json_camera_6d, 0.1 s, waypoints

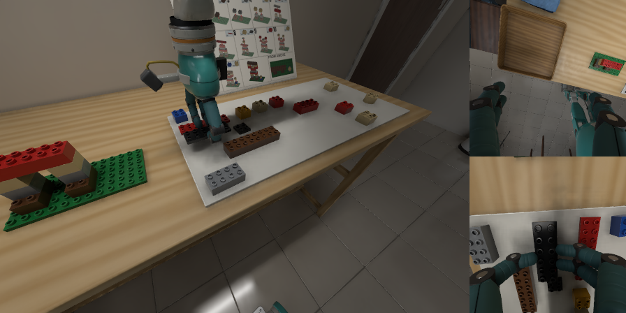R -57 -52 331, -1 69 72, -46 -64 61, 25, tips 0 -23 130, 12 19 130, -12 19 130. L -521 -36 -140, 0 70 72, 78 -45 44, 126, tips 0 75 145, 12 -74 147, -12 -74 147. Base. Head -39 46. Camera 1000, 0 -70 -72
{"right": {"position": [-0.057, -0.052, 0.331], "rotation": [-0.887, 0.332, -0.323, -0.463, -0.644, 0.610], "gripper": 0.025, "thumb": [0.000, -0.023, 0.130], "index": [0.012, 0.019, 0.130], "middle": [-0.012, 0.019, 0.130]}, "left": {"position": [-0.521, -0.036, -0.140], "rotation": [-0.629, -0.560, 0.539, 0.778, -0.451, 0.438], "gripper": 0.126, "thumb": [0.000, 0.075, 0.145], "index": [0.012, -0.074, 0.147], "middle": [-0.012, -0.074, 0.147]}, "base": [0.000, 0.000, 0.000], "head": [-0.679, 0.798]}

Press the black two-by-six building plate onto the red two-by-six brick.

{"right": {"position": [-0.104, -0.064, 0.291], "rotation": [-0.887, 0.334, -0.320, -0.463, -0.646, 0.608], "gripper": 0.010, "thumb": [0.000, -0.006, 0.120], "index": [0.012, 0.007, 0.124], "middle": [-0.012, 0.006, 0.124]}, "left": {"position": [-0.522, -0.036, -0.139], "rotation": [-0.628, -0.569, 0.531, 0.778, -0.451, 0.437], "gripper": 0.126, "thumb": [0.000, 0.075, 0.145], "index": [0.012, -0.074, 0.147], "middle": [-0.012, -0.074, 0.147]}, "base": [0.000, 0.000, 0.000], "head": [-0.677, 0.798]}
